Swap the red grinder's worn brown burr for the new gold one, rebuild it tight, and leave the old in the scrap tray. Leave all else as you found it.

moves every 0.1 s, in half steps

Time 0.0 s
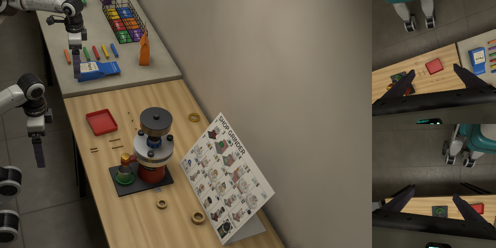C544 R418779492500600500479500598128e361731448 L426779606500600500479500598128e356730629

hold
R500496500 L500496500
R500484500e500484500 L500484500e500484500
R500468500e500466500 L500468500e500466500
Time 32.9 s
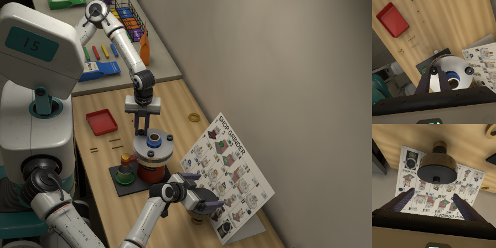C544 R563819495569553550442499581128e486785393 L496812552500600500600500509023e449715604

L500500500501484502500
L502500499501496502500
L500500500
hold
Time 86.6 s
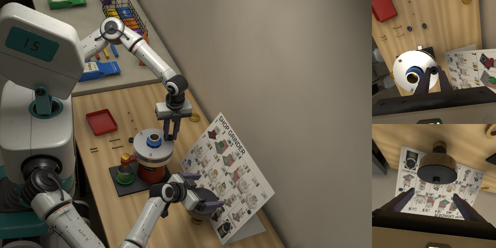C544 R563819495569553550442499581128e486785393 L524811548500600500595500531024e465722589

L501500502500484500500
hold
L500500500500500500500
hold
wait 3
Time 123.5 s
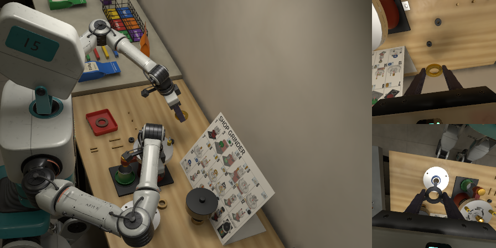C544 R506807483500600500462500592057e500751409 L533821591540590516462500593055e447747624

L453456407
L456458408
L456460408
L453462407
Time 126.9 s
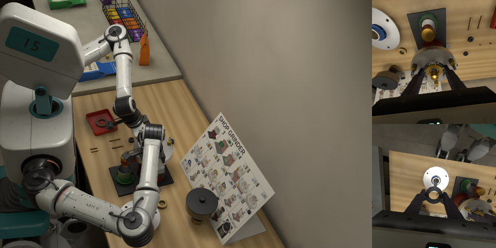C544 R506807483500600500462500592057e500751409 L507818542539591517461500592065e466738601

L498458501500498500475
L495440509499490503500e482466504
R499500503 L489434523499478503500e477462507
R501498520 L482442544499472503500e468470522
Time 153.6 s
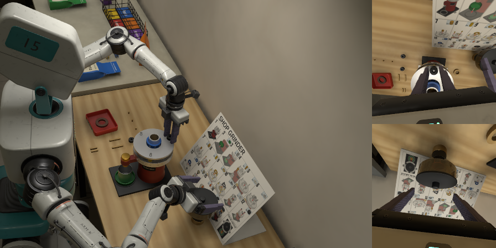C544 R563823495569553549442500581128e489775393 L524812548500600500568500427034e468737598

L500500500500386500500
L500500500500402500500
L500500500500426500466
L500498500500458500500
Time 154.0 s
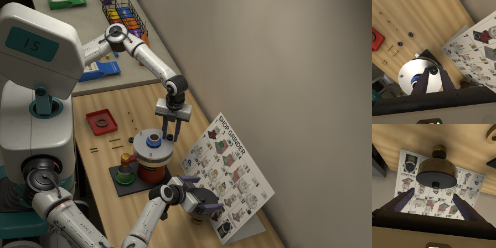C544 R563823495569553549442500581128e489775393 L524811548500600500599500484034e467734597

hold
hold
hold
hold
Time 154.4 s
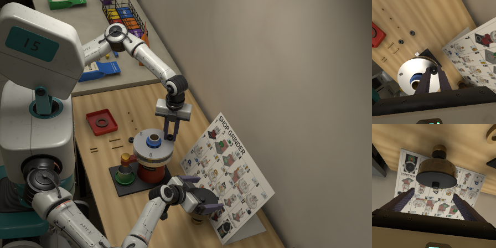C544 R563823495569553549442500581128e489775393 L524811548500600500599500487023e467733597

L500502500500508500500
L500502500500548500500
L500502500500592500500
L500502500500612500500
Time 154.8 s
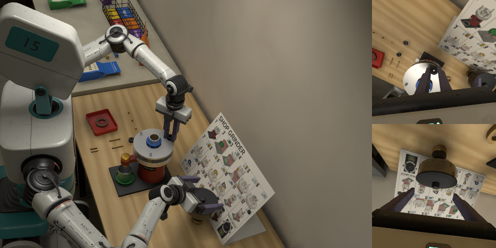C544 R563823495569553549442500581128e489775393 L524811548500600500582500443023e468735598

L500502500500616500500
L500502500500616500500
L500502500500616500500e502510504
L500502500500616500500
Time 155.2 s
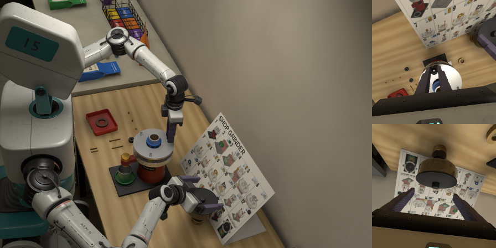C544 R563823495569553549442500581128e489775393 L524811548500600500508500400023e468739599

L500502500500616500500
L500502500500616500500
L502502499500616500500
L502502499500616500500
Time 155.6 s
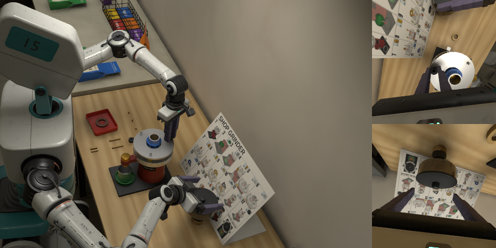C544 R563823495569553549442500581128e489775393 L524811548500600500428500431023e469742600

L499502498500616500500
L499502498500616500500e501506502
L499502498500616500500
L499502498500616500500
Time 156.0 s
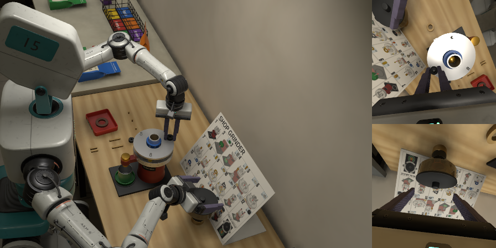C544 R563823495569553549442500581128e489775393 L524812549500600500401500512023e469744600

L499502498500616500500
L499502498500616500500
L499502498500616500500
L499502498500616500500
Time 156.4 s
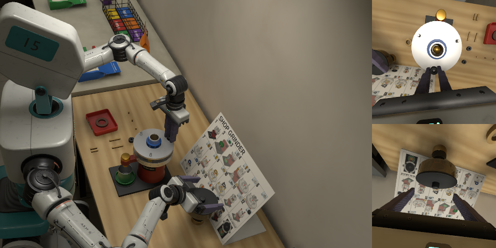C544 R563823495569553549442500581128e489775393 L524812548500600500446500584023e470747601

L499502498500612500500e502504499
L499502498501596502500
L499502498501576502511
L499502498500546500500
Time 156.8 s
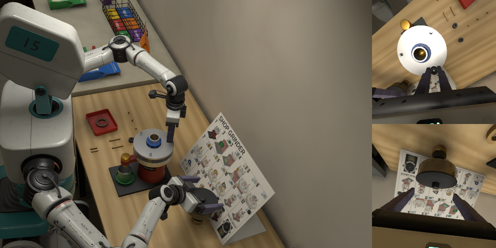C544 R563823495569553549442500581128e489775393 L524812548500600500510500600024e470749600

L499502498500518500500
L500500500
hold
hold
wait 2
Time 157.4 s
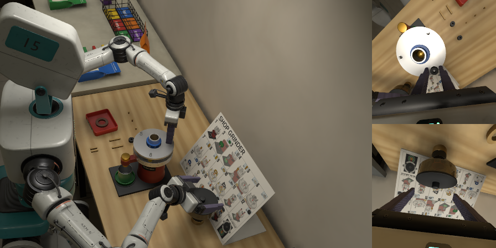C544 R563823495569553549442500581128e489775393 L524812548500600500513500599034e470749601

L500500500500450500500
L500500500500402500500
L500500500500386500500
L500500500500384500500e497486499
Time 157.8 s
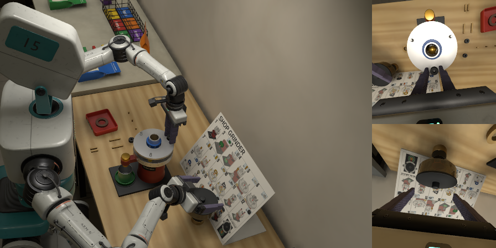C544 R563823495569553549442500581128e489775393 L524812548500600500447500584034e470748600

L500500500500384500500
L500500500500384500500
L500500500500384500500
L500500500500384500500
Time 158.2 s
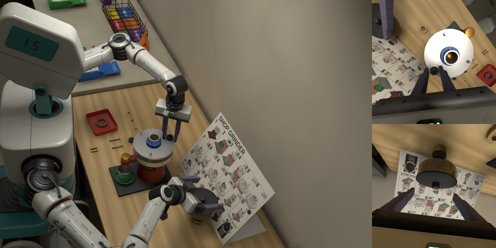C544 R563823495569553549442500581128e489775393 L524812548500600500401500512034e470746600

L500500500500384500500
L500500500500384500500e494484501
L500500500500384500500
L500498500500384500500
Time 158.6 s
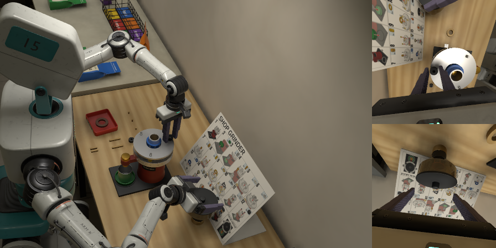C544 R563823495569553549442500581128e489775393 L524812548500600500421500439034e469743599

L500500500500384500500
L500500500502384499500
L500500500502384499500e496480495
L500500500499384498500
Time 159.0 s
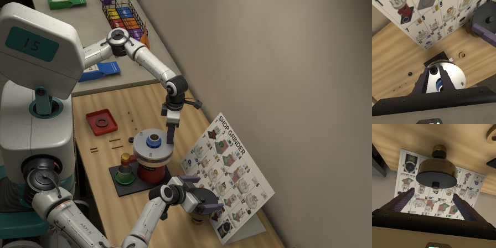C544 R563823495569553549442500581128e489775393 L524812548500600500509500400034e469740599

L500500500499384498500
L500500500500384500500
L500500500500384500500
L500500500500388500500
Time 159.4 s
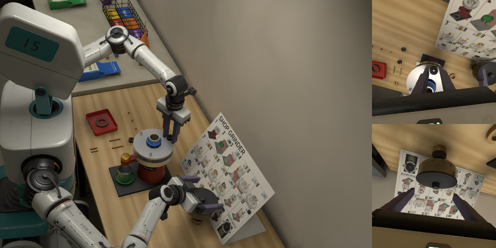C544 R563823495569553549442500581128e489775393 L524812548500600500583500444034e468737598

L500500500500404500500e495480494
L500500500500424500466
L500500500500458500500
L500500500500486500500
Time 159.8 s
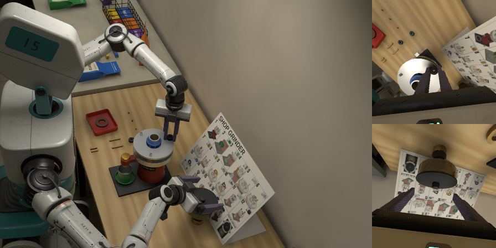C544 R563823495569553549442500581128e489775393 L524812548500600500599500487023e467734597

hold
L500500500500508500500
L500500500500550500500
L500500500500594500500
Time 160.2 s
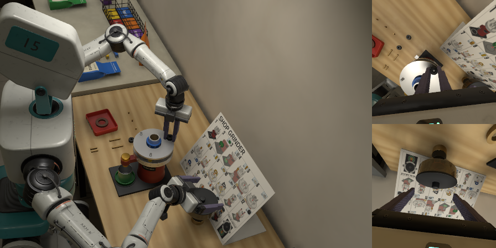C544 R563823495569553549442500581128e489775393 L524812548500600500592500462023e467734597

L500500500500612500500
L500500500500614500500
L500500500500616500500
L500500500500616500500
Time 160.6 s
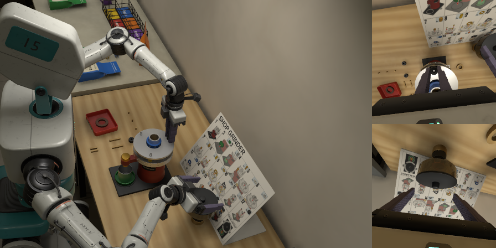C544 R563823495569553549442500581128e489775393 L524812548500600500529500404023e468739599

L500500500500616500500e503508501
L500500500500616500500
L500500500500616500500
L500500500500616500500
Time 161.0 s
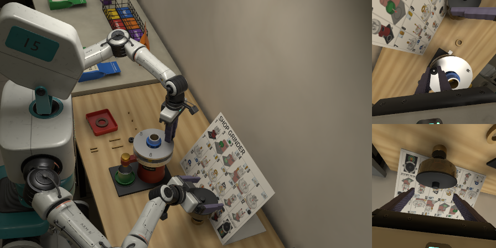C544 R563823495569553549442500581128e489775393 L524812548500600500445500417023e469741600

L500500500500616500500
L499500498500616500500
L499500498500616500500
L499500498500616500500e502506499
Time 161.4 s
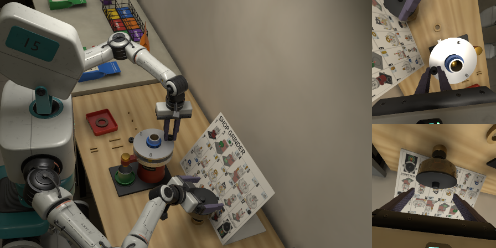C544 R563823495569553549442500581128e489775393 L524812549500600500400500490023e469745600

L499500498500616500500
L499500498500616500500
L499500498500614500500
L499500498500616500500
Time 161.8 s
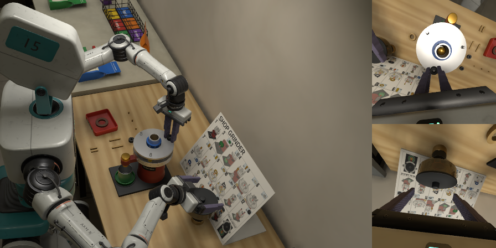C544 R563823495569553549442500581128e489775393 L524812548500600500422500562023e470747600

L499500498500616500500
L499500498500612500500e499506503
L499500498500598500500
L499500498500576500511
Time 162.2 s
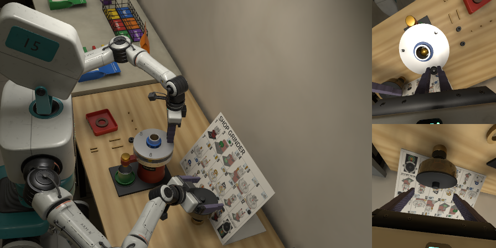C544 R563823495569553549442500581128e489775393 L524812548500600500500500600023e470749600

L499500498500544500500
L499500498500518500500
hold
hold
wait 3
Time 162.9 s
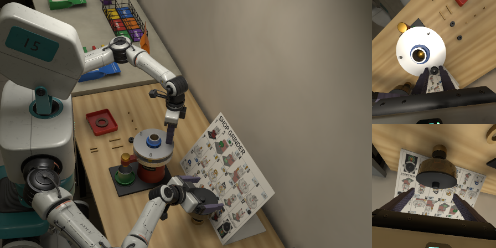C544 R563823495569553549442500581128e489775393 L524812548500600500513500599034e470749600

L501500502500450500500
L501500502500402500500e496488502
L500500500500386500500
L500500500499384498500
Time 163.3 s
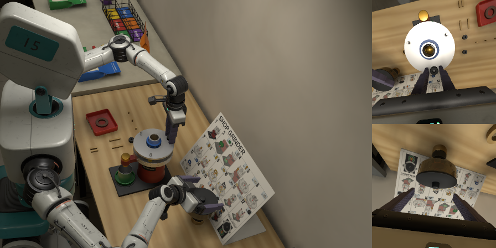C544 R563823495569553549442500581128e489775393 L524812548500600500456500590034e470747600

L500500500500384500500
L500498500500384500500
L499500498500384500500
L500500500500384500500e496482497
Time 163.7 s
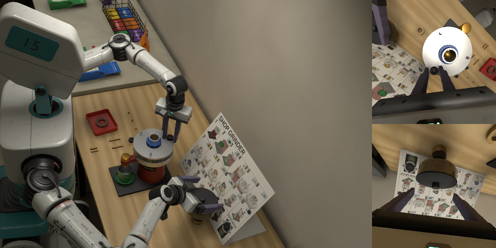C544 R563823495569553549442500581128e489775393 L524812548500600500403500523034e470746600

L500500500500384500500
L500500500500384500500
L500500500499384498500
L500500500499384498500
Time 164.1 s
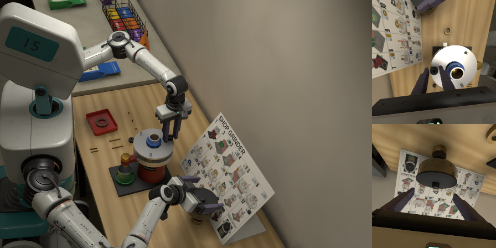C544 R563823495569553549442500581128e489775393 L524812548500600500421500439034e469743600

L500500500500384500500
L500500500500384500500
L500500500500384500500e497482495
L500500500500384500500
